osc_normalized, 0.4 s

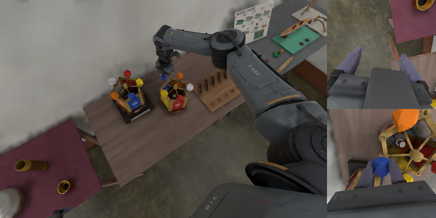R 584 -414 229, -1 0 -100, -99 -14 1, 35. L 341 399 195, 1 0 -100, 82 -58 0, 94. Base. Camera 203 -41 957, 29 -28 -92, -69 -72 0

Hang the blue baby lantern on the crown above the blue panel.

[0.000, 0.002, -0.077, 0.000, 0.000, 0.000, 0.29, 0.000, 0.000, 0.000, 0.000, 0.000, 0.000, -1.00, 0.000, 0.000, 0.000]
